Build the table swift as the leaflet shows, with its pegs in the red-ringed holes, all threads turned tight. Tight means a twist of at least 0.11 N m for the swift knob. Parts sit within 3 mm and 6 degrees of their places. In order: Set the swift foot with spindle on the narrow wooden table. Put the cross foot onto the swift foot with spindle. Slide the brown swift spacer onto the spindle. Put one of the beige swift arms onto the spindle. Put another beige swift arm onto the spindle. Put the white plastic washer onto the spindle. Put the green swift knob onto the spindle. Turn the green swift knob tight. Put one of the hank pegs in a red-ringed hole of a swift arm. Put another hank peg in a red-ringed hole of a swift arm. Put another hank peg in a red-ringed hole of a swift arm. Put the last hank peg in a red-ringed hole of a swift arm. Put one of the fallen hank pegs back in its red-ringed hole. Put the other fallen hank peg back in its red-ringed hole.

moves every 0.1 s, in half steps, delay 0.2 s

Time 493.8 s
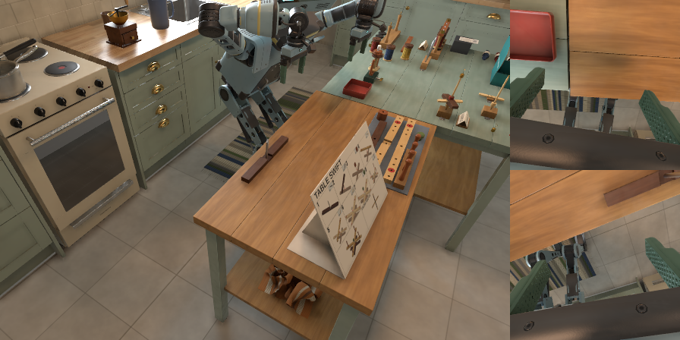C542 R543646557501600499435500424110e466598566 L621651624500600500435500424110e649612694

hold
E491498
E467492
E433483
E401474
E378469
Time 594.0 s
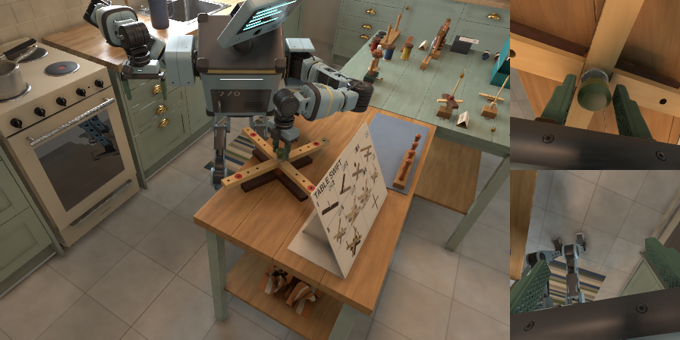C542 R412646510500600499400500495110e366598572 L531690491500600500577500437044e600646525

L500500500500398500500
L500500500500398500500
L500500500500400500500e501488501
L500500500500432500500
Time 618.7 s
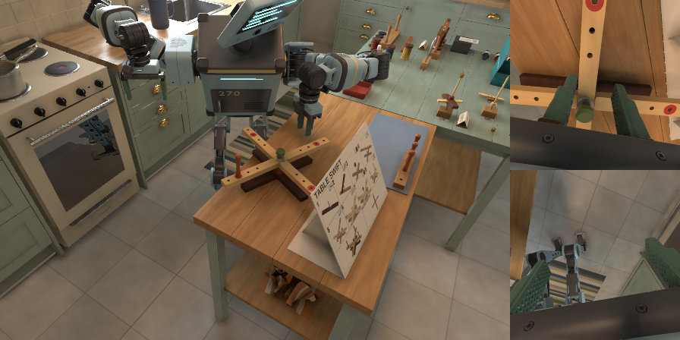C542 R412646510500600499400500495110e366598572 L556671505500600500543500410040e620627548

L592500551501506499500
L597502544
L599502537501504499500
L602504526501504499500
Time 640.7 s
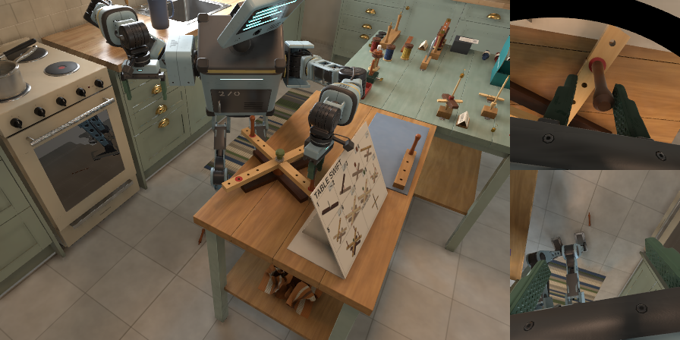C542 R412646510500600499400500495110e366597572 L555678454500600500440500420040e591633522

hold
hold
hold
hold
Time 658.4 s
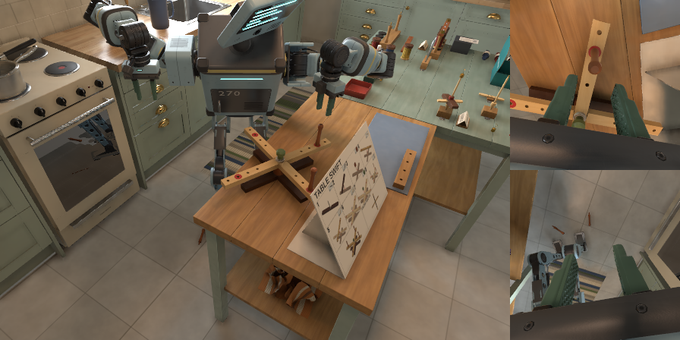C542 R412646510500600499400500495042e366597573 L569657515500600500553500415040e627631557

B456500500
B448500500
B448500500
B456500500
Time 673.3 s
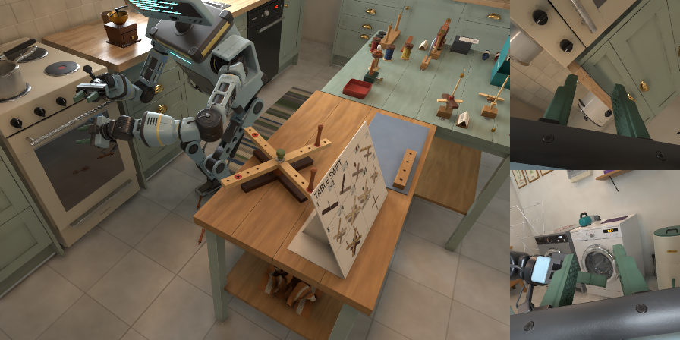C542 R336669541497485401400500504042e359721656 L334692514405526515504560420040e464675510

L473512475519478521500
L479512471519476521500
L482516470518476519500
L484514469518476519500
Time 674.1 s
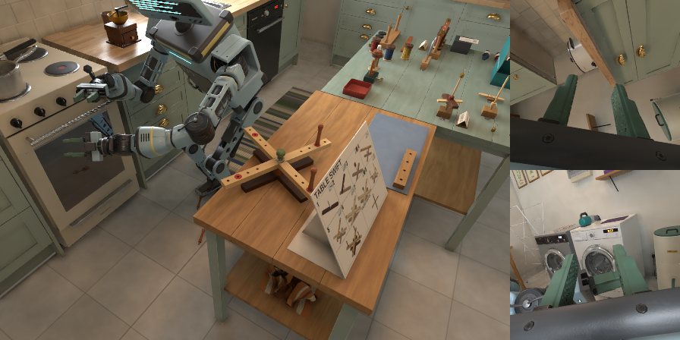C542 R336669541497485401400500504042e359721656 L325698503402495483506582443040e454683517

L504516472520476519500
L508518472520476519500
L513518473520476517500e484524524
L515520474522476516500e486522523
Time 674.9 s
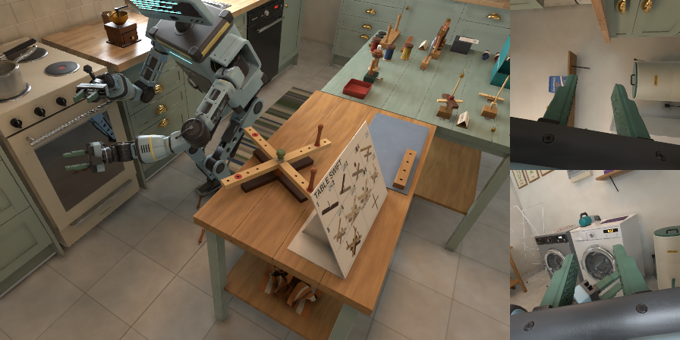C542 R336669541497485401400500504042e359721656 L329707491418482446497596473040e447696528

L528530481522476516500
L528534483522478516500
L529538485524478516500
L530538489523476514500
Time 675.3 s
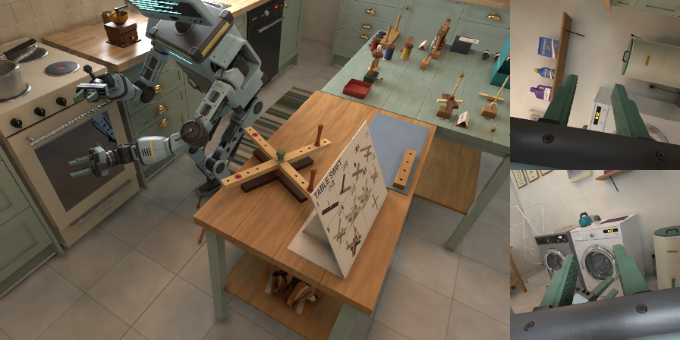C542 R336669541497485401400500504042e359721656 L334713486432483429488599488040e446701534

L533542492525476513500
L536544493525478513500
L536546495525478513500
L537550497525478513500
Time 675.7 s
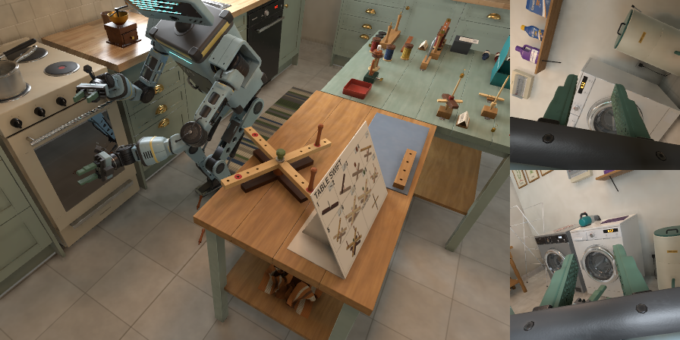C542 R336669541497485401400500504042e359721656 L341722484446491416479598503040e444706540

L536552502525478513500
L537556505527478513500
L538558509527478513500
L540560513526478511500
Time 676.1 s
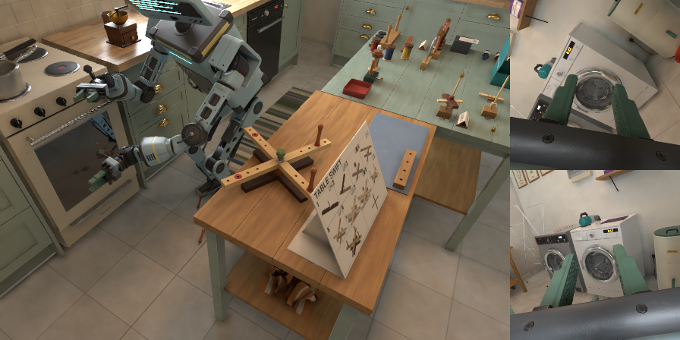C542 R336669541497485401400500504042e359721656 L349733484461503408467593517040e444710545

L541562517528478510500e504512520
L539562519528480510500
L539564524528480508500
L542566527528480508500
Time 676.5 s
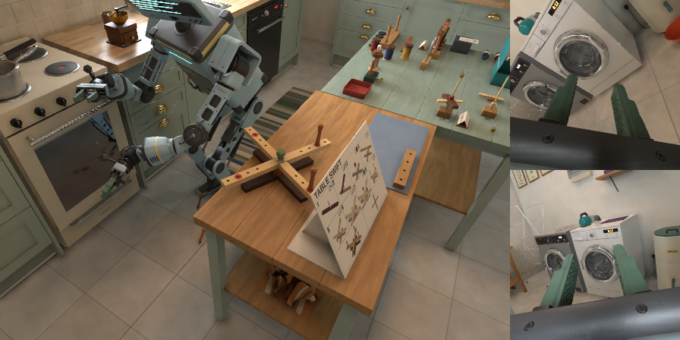C542 R336669541497485401400500504042e359721656 L358747487476521405456585530040e445713550

L541568531528480510500
L539562532528482508500
L523538520518488505500
L508514506
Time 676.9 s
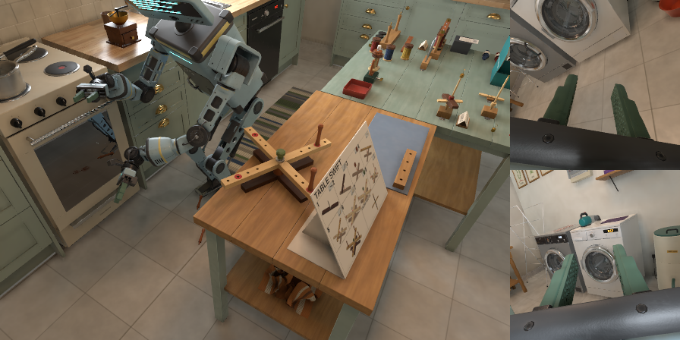C542 R336669541497485401400500503042e359721656 L367761493488539409445574539040e447717555

hold
hold
L518528518511492503500
L536556537525484507500
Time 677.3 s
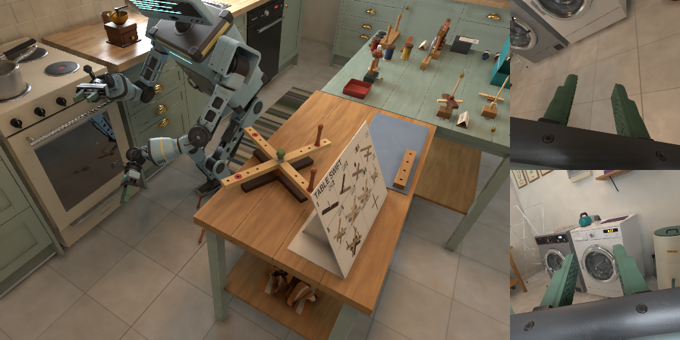C542 R336669541497485401400500504042e359721656 L369765495490544411442571541040e447717556

L544568547530482508500
L544564547530482508500
L544566549530480508500
L543562552530480508500
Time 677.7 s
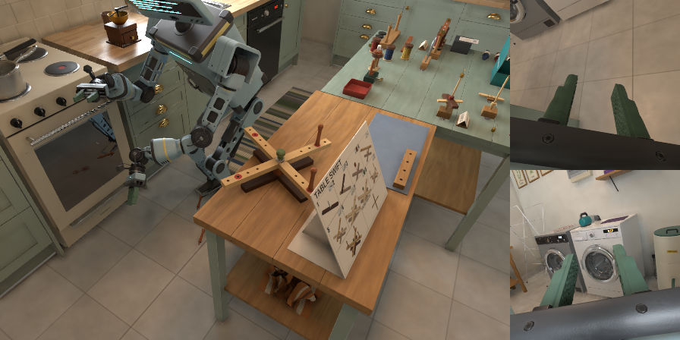C542 R336669541497485401400500503042e359721656 L376776503497559419435560546040e451722561

L545560557531482507500e527518519
L547560557531482507500
L549558558530480508500
L550554562530480508500
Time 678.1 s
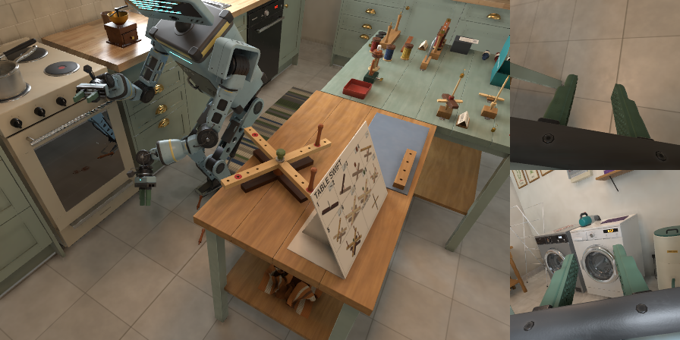C542 R336669541497485401400500503042e359721656 L386790515504576435425545548040e457726566

L550550562530480508500
L552548561530480508500
L555544563528480508500
L556540560527480506500
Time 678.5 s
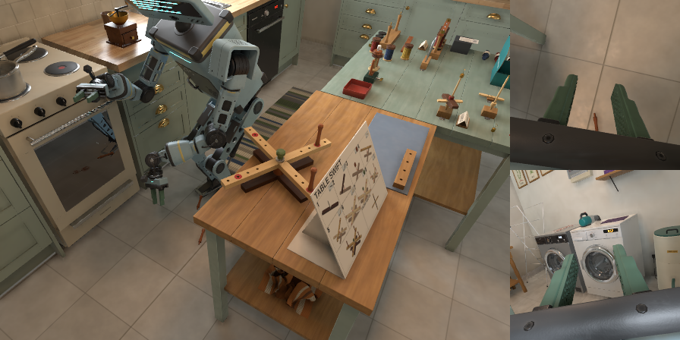C542 R336669541497485401400500503042e359721656 L397801528507589454415530544040e465730573

L547532551523484506500
L536522537516488505500e533508513
L520512519509492503500
hold
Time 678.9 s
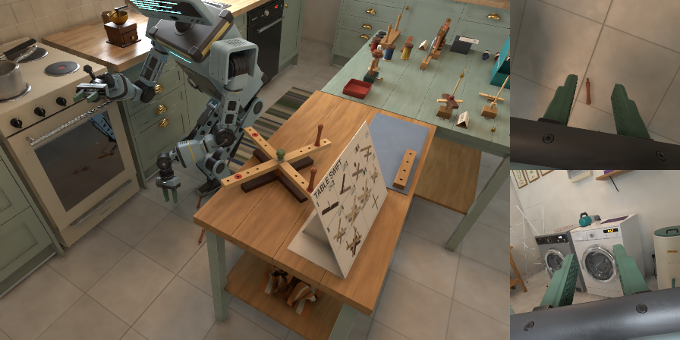C542 R336669541497485401400500503042e359721656 L407809539508595471409519538040e473732578

hold
L500500500
R500508500e491504505 L501508502e498508507
R500522500e484514509 L503520503e495520516
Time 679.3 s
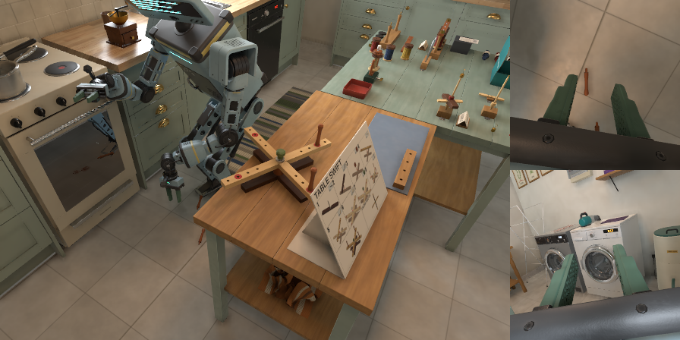C542 R336669541497485401400500504042e359721656 L409810542507597475408516535040e475732579

R500536500e481526512 L503534503e493532519
R500544500e481532512 L502542499499502498500e492538515
R499554498502500499500e481536514 L501552502e488540514
R498550499e485538511 L500550500500500500500e489540512
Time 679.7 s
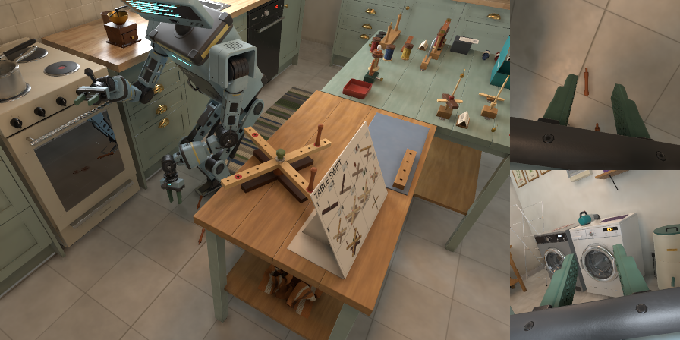C542 R336675541497486401400500504042e355726659 L410816542507597476408516535040e474738582

R500544500e489538505 L500544500e493540511
R500540500e490540503 L499540498e496540507
R500540500e490540503 L499540498e496540507
R500542500e490540503 L498540501e496540507
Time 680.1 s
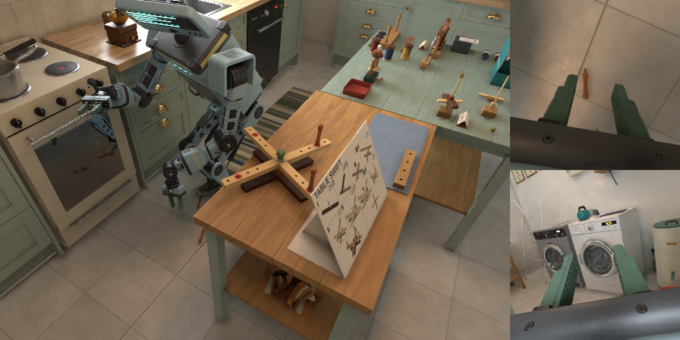C542 R336686541496486401400500504042e353734660 L410827543508597476408516536040e472747584

R492548500e492542502 L498538501e497542509
R492500502500500500500 L498500501e500498500
R492500502
hold
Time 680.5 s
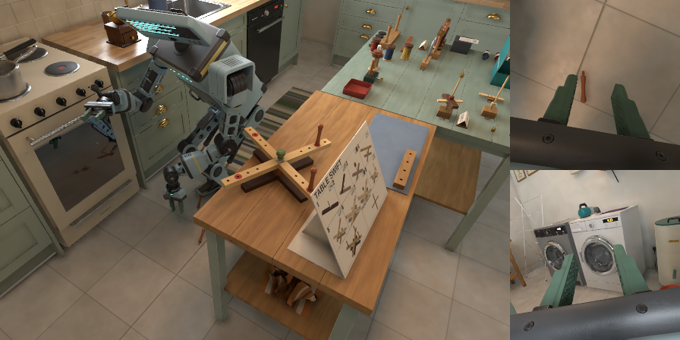C542 R338690541497486401400500503042e352738660 L409830541506597475408515535040e472751585

hold
hold
R496502501500500500500
R496500501e512506492
Re523512487
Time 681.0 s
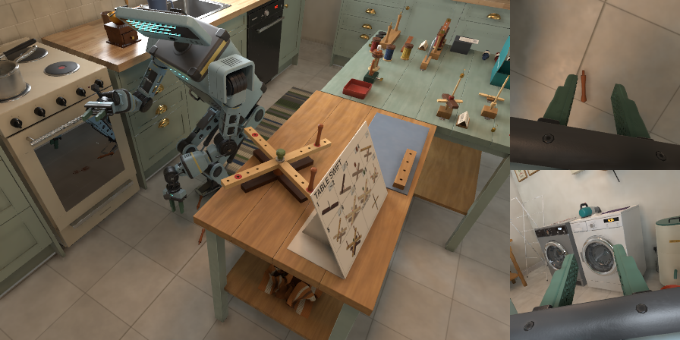C542 R338690541498486401400500502042e352738660 L410832542507597476408516536040e472751585

Re528512487
L500500500
hold
hold
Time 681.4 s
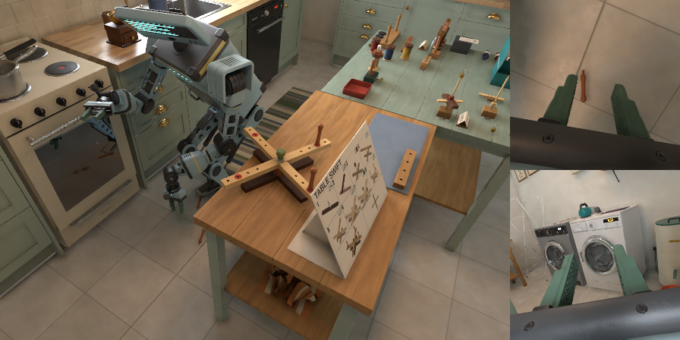C542 R338690541498486401400500502042e356740658 L410832542508597476408516536040e472751585

hold
hold
B498504500
B495511500
B492518500
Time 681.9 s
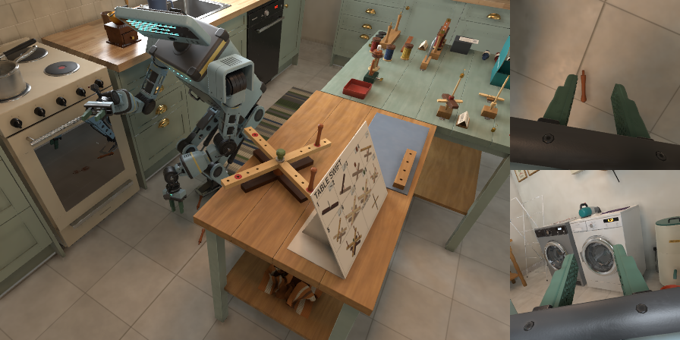C542 R338690541498486401400500502042e357740657 L410832542508597476408516536040e472751585

B491521500
B493517500
B497508500
hold
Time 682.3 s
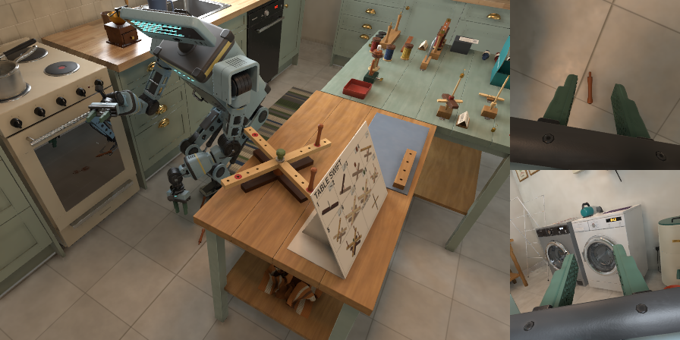C542 R346690538498486401400500502042e365740654 L418832539508597476408516536040e480751582

hold
hold
hold
hold
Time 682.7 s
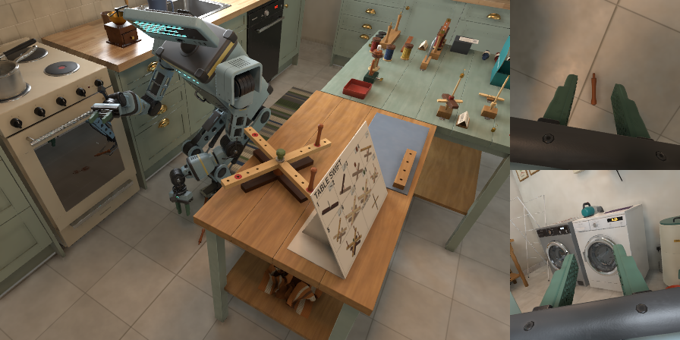C542 R346690537498486401400500502042e365740654 L419832539508597476408516536040e481751582

hold
R516512485505496503500
R536524468511492507500
R554538452517490514500
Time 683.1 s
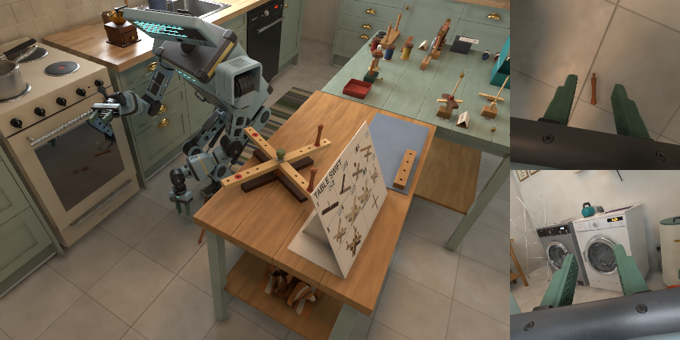C542 R348691536499487401400499501042e365740653 L419832539508597476408516536040e481751582

R565550445522488518500
R569558445527486519500
R565562451527488521500
R559566459525488522500
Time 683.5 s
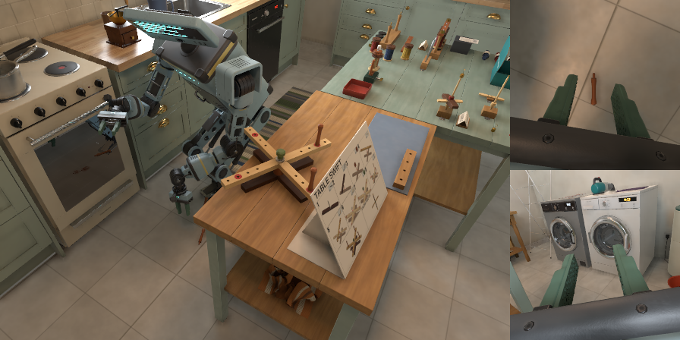C542 R361701525508504400401488491042e365738646 L419832539508597476408516536040e481751582

R554568465525488522500
R548570471527490521500
R541572477527492521500
R533574484527492521500
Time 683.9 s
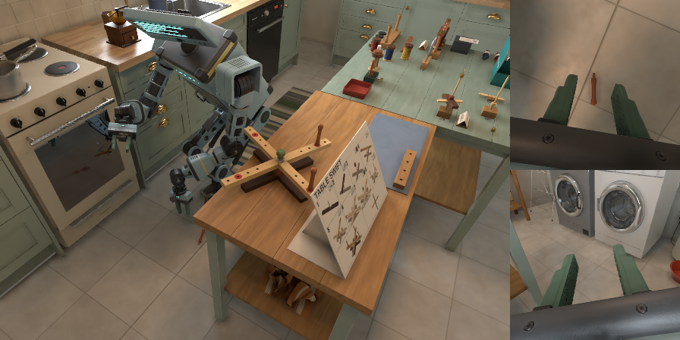C542 R373716517514525404406475479042e365735639 L419832539508597476408516536040e481751582

R528576489527492521500
R522580495527494521500e509494481
R516582499529494520500e509496483
R511584507529496520500
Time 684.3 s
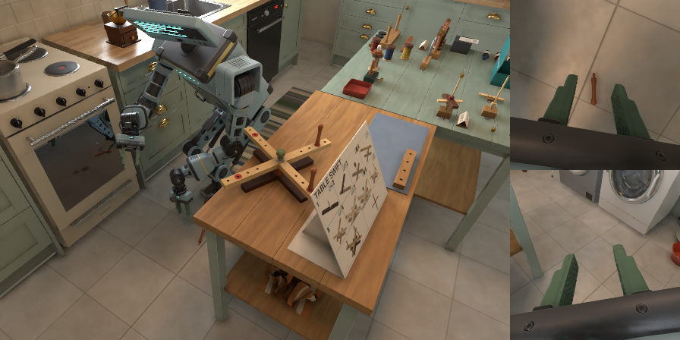C542 R378731514514544411411466469042e365733636 L419832539508597476408516536040e481751582

R505582511529496518500
R502570512525498513500
R500550513520498511500
R499528509
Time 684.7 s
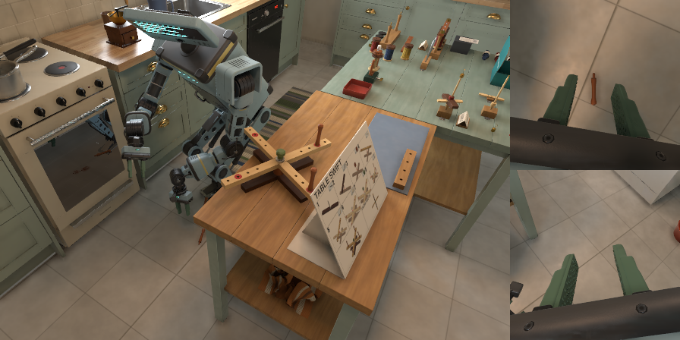C542 R380750516509565424418462458042e367732632 L419832539508597476408516536040e481751582

hold
hold
hold
R500504500 L500504500
